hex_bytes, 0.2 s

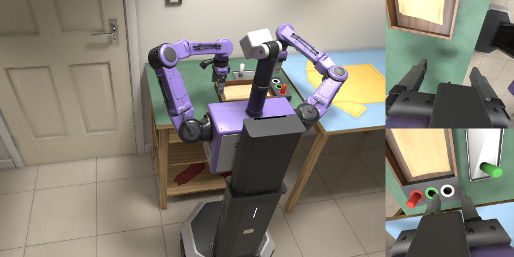R 502 967 1496, 0 100 -1, -18 1 98, 43. L 176 946 1283, 0 100 0, 18 0 -98, 94. Base. Camera 1087, 4 69 72, 100 -6 0

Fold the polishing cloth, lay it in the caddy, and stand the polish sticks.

86DA5080A8008008008B9800800800800800800007800800800
